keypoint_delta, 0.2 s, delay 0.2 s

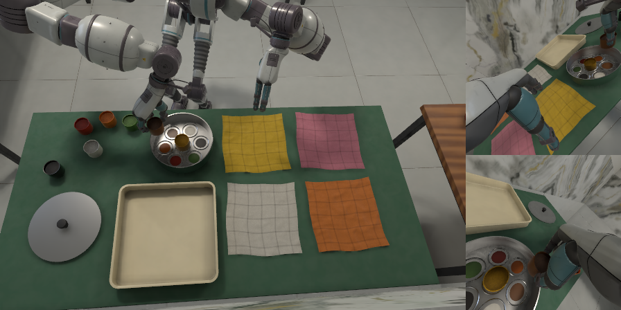R -239 919 552, 1 100 1, -76 1 -65, 32, tips 21 22 153, 22 92 155, 9 55 79. L 150 840 653, 0 100 0, 22 0 98, 119, tips 21 13 152, 30 -130 154, 6 -130 154. Base. Camera 1850, 5 90 42, 100 -5 0

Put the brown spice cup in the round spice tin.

R546513529490501491513501510t501512498i501488498m500500500 L500500500499500500499500500
